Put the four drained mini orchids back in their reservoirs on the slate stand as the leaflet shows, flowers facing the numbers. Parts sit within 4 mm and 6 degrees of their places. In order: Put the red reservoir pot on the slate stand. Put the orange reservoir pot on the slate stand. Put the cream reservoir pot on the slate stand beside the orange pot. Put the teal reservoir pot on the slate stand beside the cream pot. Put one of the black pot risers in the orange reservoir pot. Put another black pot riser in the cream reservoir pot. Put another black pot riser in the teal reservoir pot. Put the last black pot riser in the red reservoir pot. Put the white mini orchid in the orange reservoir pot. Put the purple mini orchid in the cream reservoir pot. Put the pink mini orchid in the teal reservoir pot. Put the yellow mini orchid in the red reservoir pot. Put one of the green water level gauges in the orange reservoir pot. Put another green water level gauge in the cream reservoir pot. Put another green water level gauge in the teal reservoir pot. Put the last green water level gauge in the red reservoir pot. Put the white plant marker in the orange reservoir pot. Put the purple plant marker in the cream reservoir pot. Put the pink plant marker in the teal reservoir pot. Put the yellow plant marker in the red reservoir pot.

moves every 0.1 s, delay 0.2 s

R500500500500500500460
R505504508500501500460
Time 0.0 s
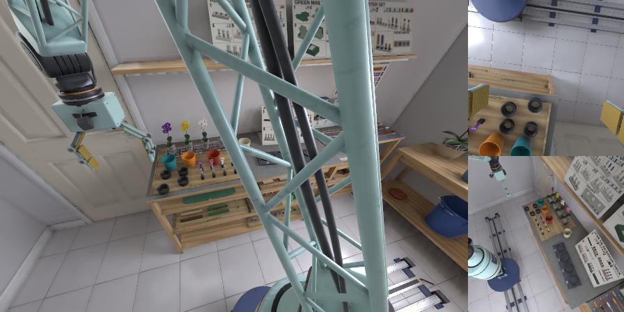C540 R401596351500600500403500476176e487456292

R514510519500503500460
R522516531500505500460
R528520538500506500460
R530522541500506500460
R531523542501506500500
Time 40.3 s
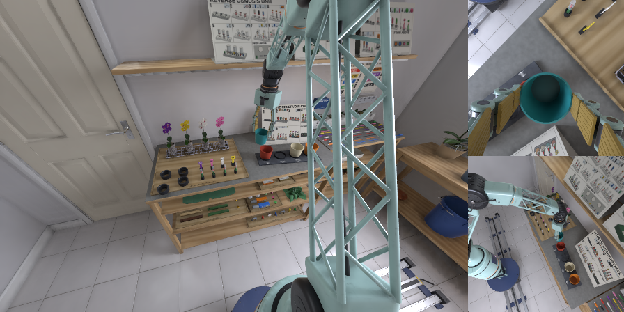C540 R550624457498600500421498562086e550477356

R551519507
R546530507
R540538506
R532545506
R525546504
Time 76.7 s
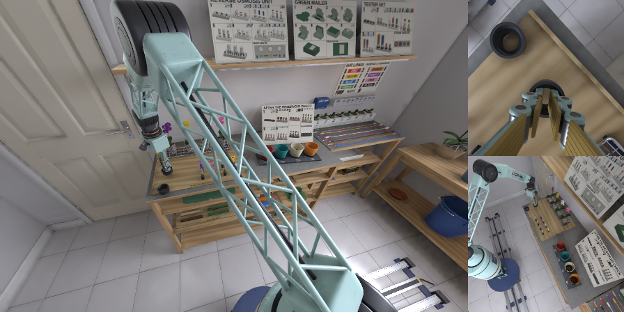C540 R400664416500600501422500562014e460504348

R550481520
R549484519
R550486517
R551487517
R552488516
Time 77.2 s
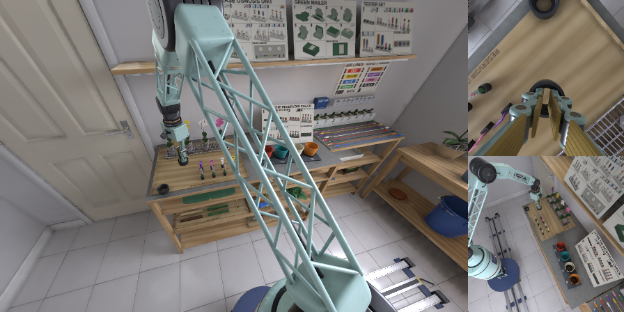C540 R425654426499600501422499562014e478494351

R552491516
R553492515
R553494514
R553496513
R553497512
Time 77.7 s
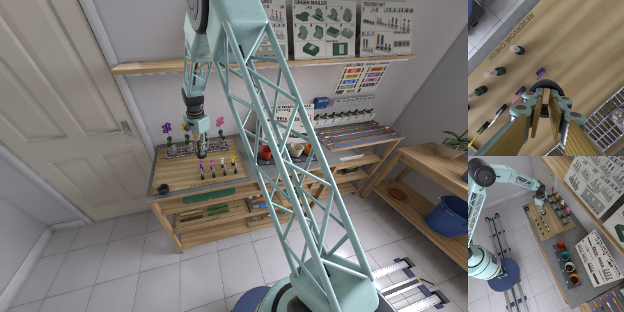C540 R453648435498600500422499562014e495487354

R554498512
R554500511
R554500511
R554500511
R554499511
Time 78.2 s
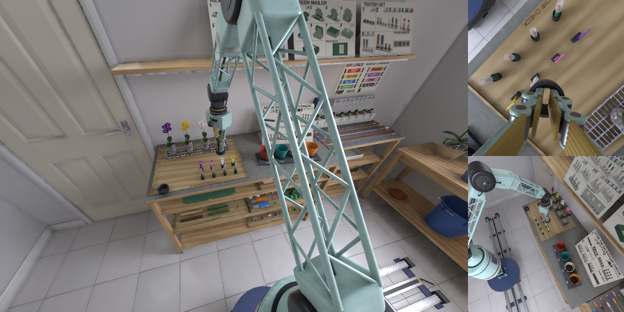C540 R482646441499600500422499562014e512484357

R554499511
R554499511
R554500511
R554500511
R554499511
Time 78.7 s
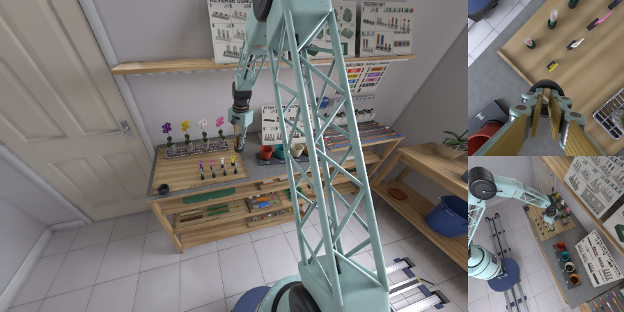C540 R511646447499600500422499562014e528483360

R554499511
R554500511
R554500511
R554500511
R554500511
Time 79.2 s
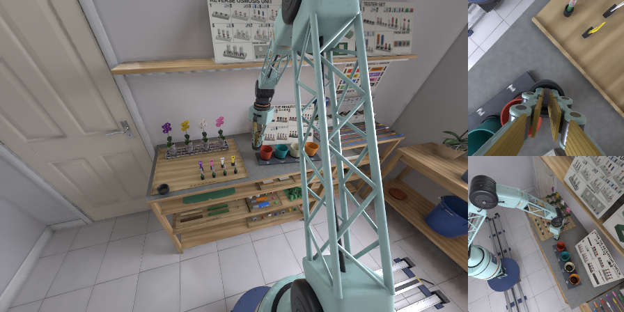C540 R544646453499600500422499562014e548485364

R554499512
R553499511
R550501511
R544504509
R530510506
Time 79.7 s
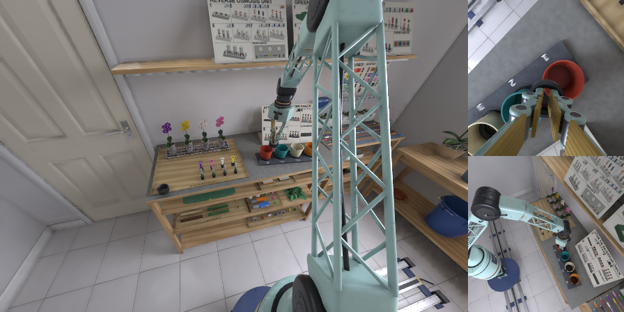C540 R570645459499600500422499562014e561488366

R516515503
R505512502
hold
hold
hold
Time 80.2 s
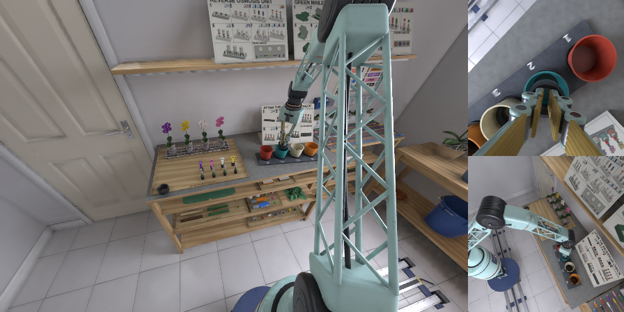C540 R584651461499600500422499562014e569493370

hold
hold
R500512500
R500524499
R500532500
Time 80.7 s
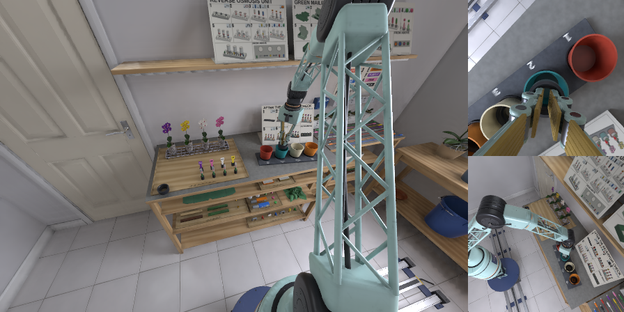C540 R584651462500600500422500562014e568494371

R499531500
R499529500
R500524500
R500517499
R500513500
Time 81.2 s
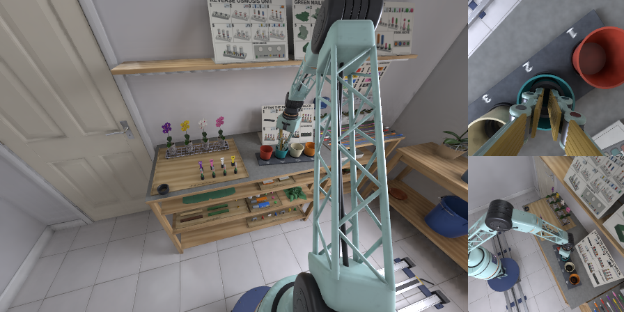C540 R584666461500600500422500562014e569501376

R500507500
hold
hold
R500501500500500500493
hold
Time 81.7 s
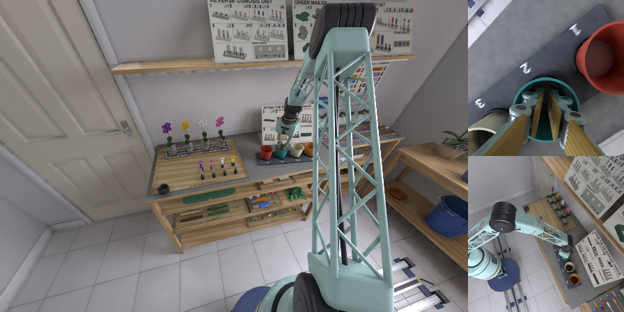C540 R584671462500600500422500562014e570504378

hold
hold
R500492500
R500478500
R499462499
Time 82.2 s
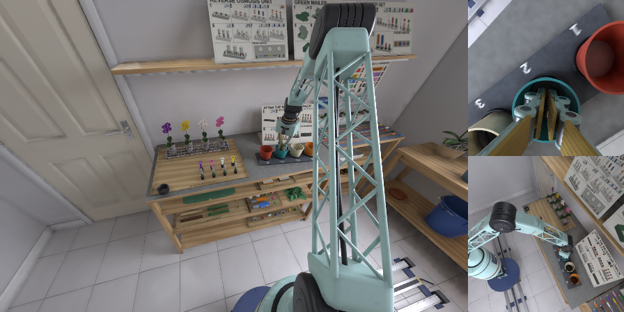C540 R584671461500600500422500562005e570504378

R498453499
R491458496
R479471491
R466485486
R456494482
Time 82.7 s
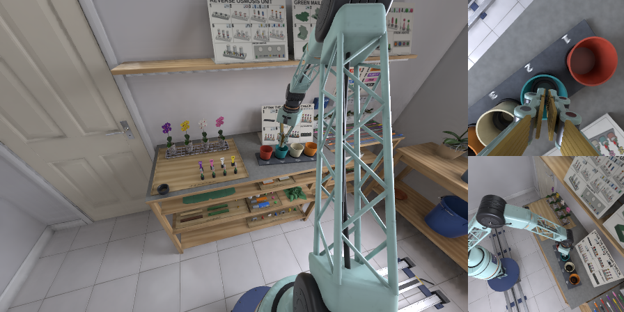C540 R581651460500600501422499562005e567493370

R451498480
R450500479
R450500479
R450500478
R450500479
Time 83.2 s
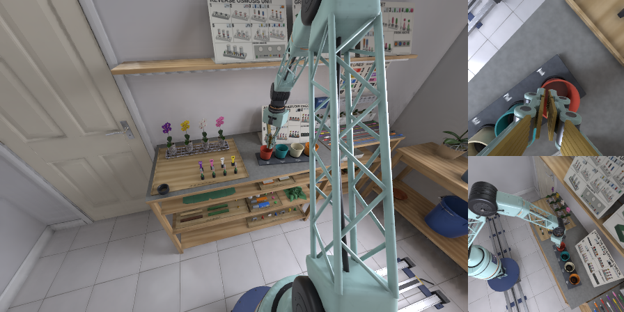C540 R557649450501600501422500562005e554484363

R450499479
R450500479
R450500479
R450499479
R449500479
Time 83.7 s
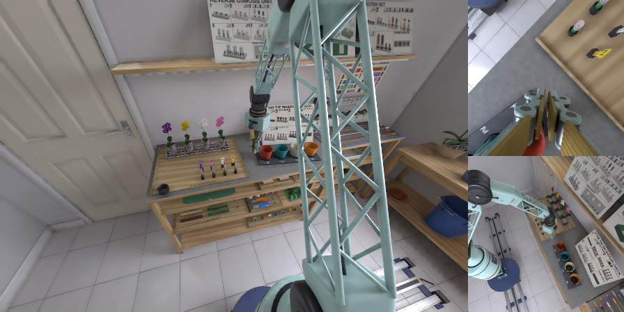C540 R530649439501600501422500562005e538479357

R450500479
R450500479
R450499479
R450500480
R450500479
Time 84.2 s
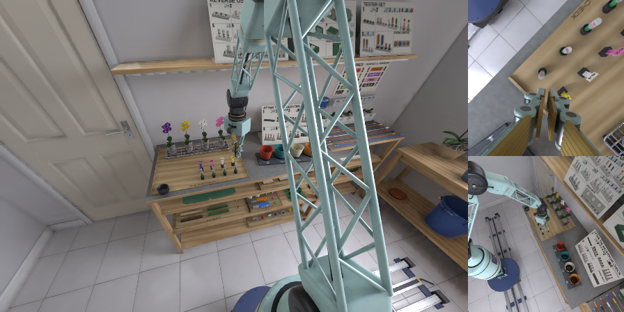C540 R500648427501600501422500562005e520476350

R450500479
R450500479
R449500479
R449500479
R450501479
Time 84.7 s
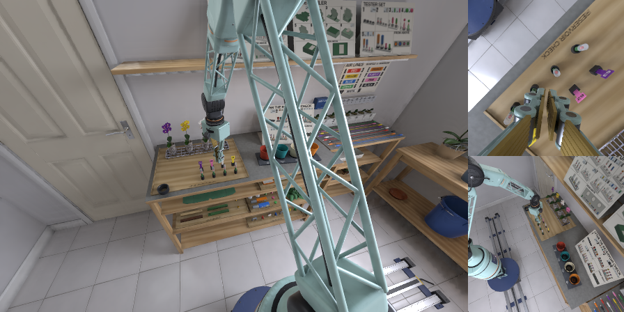C540 R476648416501600501422501562005e507475345

R450503479
R450504479
R450505480
R450506480
R450508480
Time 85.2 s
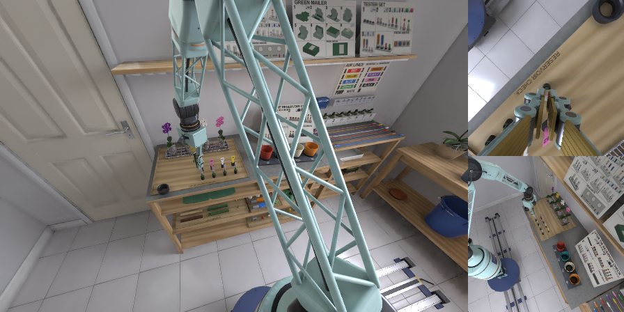C540 R449650405502600501422501562005e492477339

R450509479
R450510480
R451512479
R452513480
R454513481
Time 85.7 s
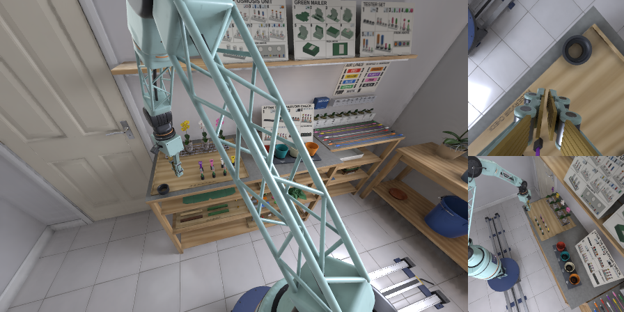C540 R422654394502600501422501562005e475482334

R460512484
R469511488
R481506493
R492503497
hold
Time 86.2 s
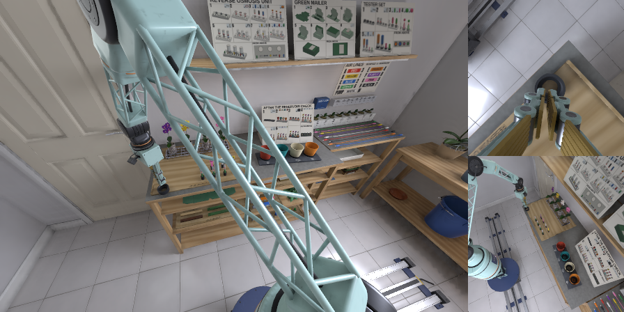C540 R401660385502600500422501562005e460490331

hold
hold
R500508501
R500516502
R500522502
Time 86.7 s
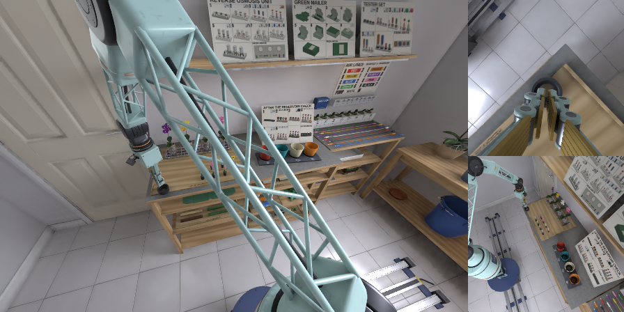C540 R400662385500600500422500562005e459491331

R500522501
R500520502
R500516501
R500508500500500501500
R500502500
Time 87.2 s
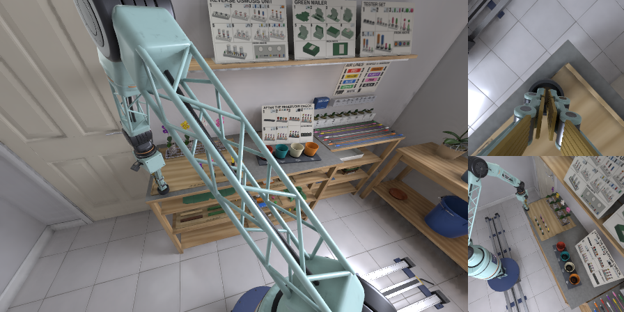C540 R400672386500600500422500562005e456496334

hold
hold
R500501500500500500510
hold
hold
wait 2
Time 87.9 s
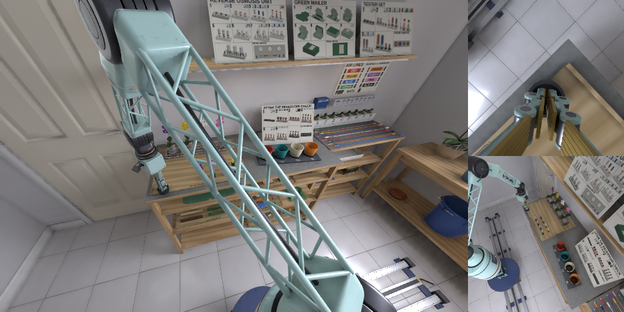C540 R400673386500600500422500562006e455497335

hold
R500500501
R499493506
R497485512
R496483517
R496487518
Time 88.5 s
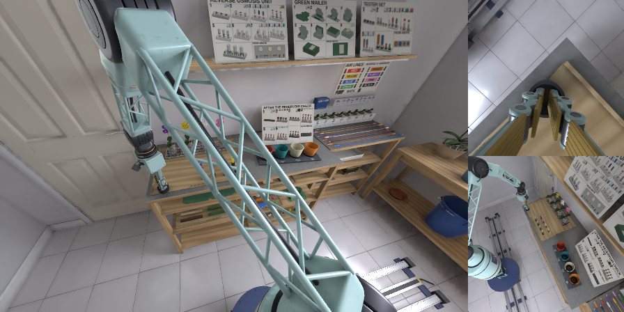C540 R399670389500600500422500562014e456496335

R497494512
hold
hold
hold
hold
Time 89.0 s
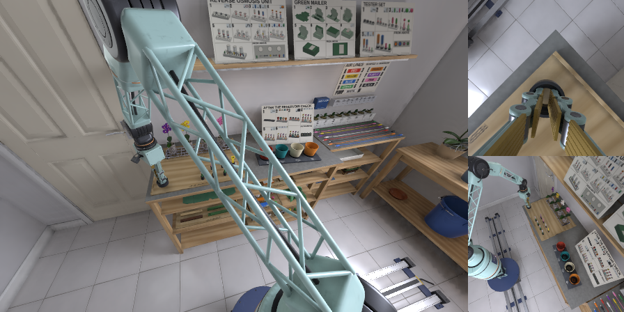C540 R398666394500600499422500562014e457497337

R511492508
R524485516
R536479522
R541479525
R544479527
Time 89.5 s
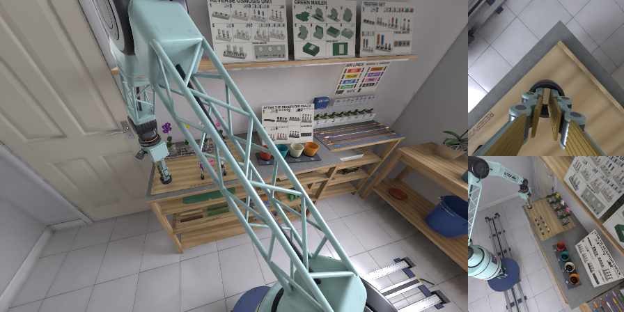C540 R404662398499600500422499562014e461494338

R545481526
R546483525
R548485524
R549487524
R549490523
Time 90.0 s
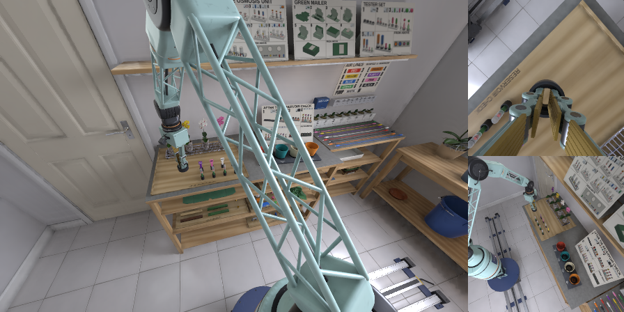C540 R431651413498600500422499562014e482485343

R549492522
R551494520
R552496520
R552498520
R551499519
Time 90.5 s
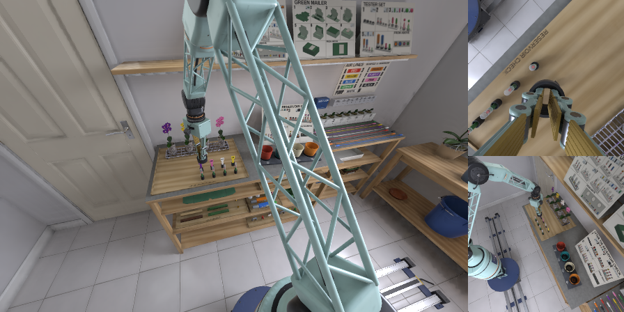C540 R456647423498600500422499562014e495481347

R552499518
R552500518
R552500518
R552499518
R552499518
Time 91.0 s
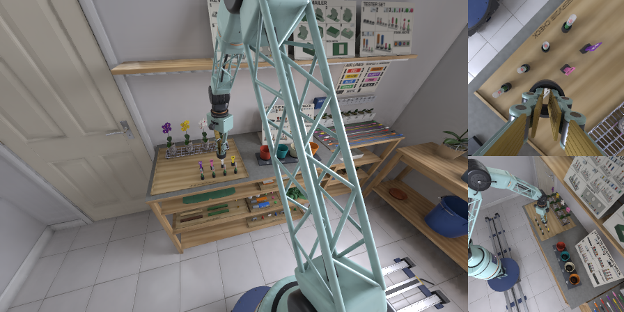C540 R487646434498600499422499562014e514480354

R552500518
R552500519
R552499519
R552499519
R551500518
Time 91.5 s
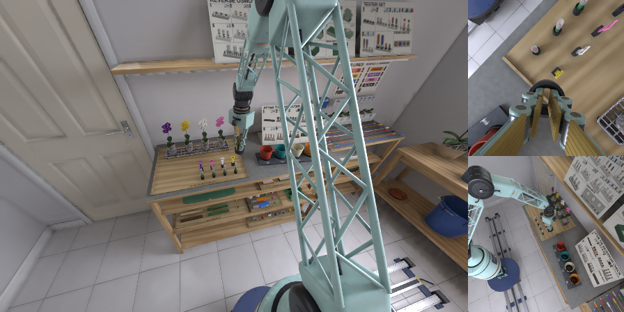C540 R515646444498600499422499562014e530481359

R552500518
R552500518
R551500519
R548501518
R542503515
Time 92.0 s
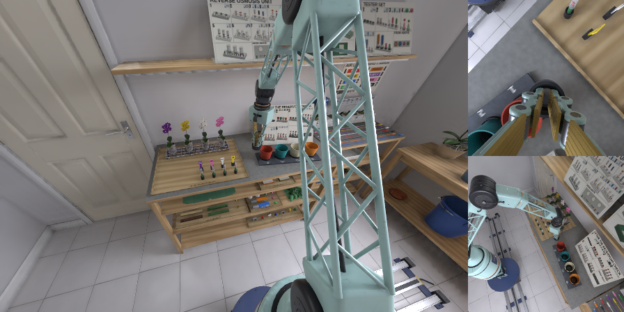C540 R540646453498600499422499562014e543484363

R529510510
R515515506
R505512502
hold
hold
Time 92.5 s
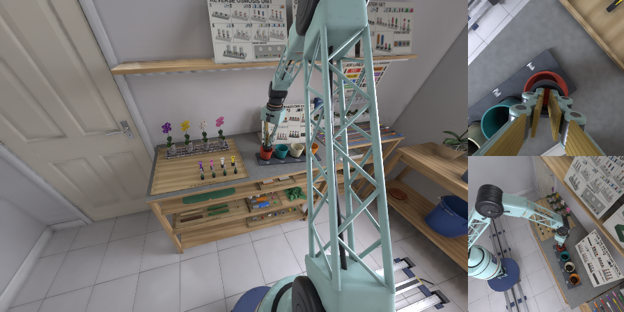C540 R557650458498600499422499562014e554489368

R499500500
hold
hold
hold
R500511500
R500523500
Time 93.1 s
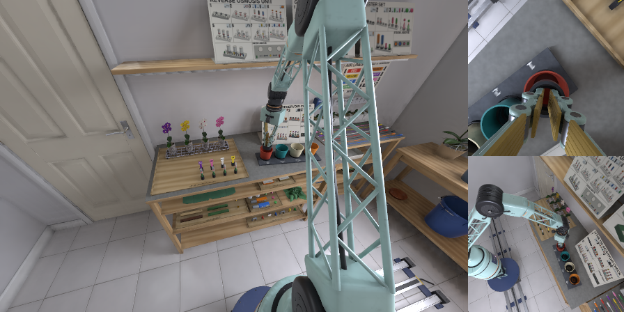C540 R557650458500600500422500562014e553490369

R500533500
R499532499
R500528500
R500523500
R500517500
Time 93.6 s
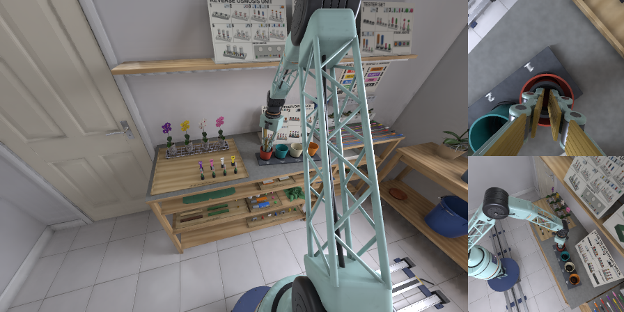C540 R557662458500600499422500562014e553496374

R500513500
R500507499
R500503500
hold
hold
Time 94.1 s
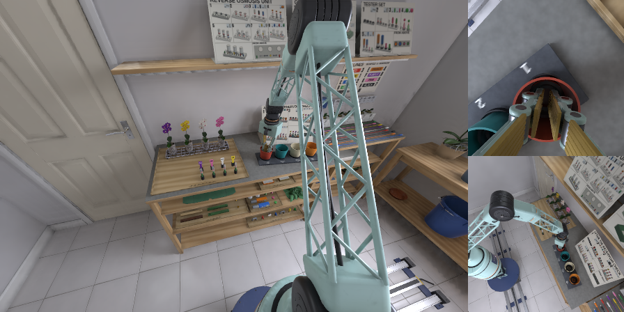C540 R557671458500600500422500562014e553500378

R500501500500500500493
hold
hold
hold
R500500500500500500497
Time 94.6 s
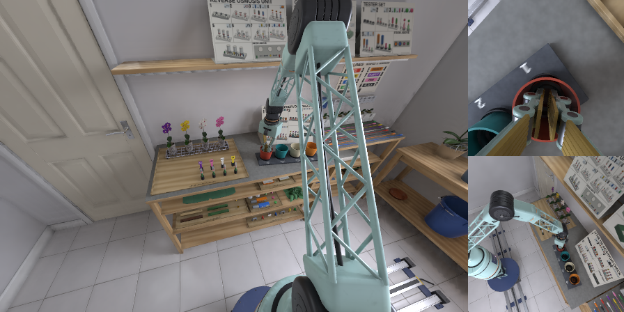C540 R557671458500600500422500562006e553500378

hold
R500492500500500500507
R500479500
R500466500
R500457500
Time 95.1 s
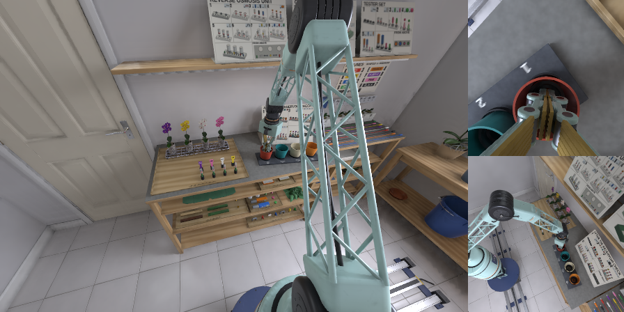C540 R557669458500600500422500562000e553500377

R500459500
R500468500
R500481500
hold
R500499500
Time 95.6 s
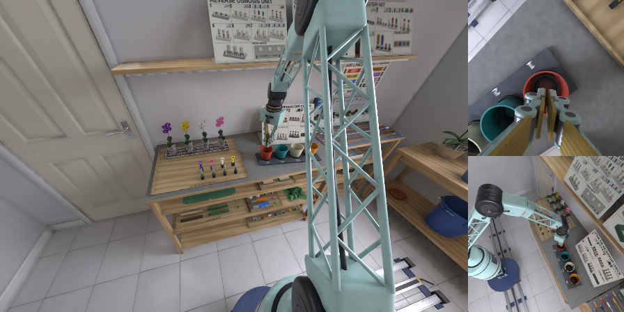C540 R557650458500600501422499562004e553489368

hold
hold
R485498502501496500540
R469497504502492499540
R455495504503489498540
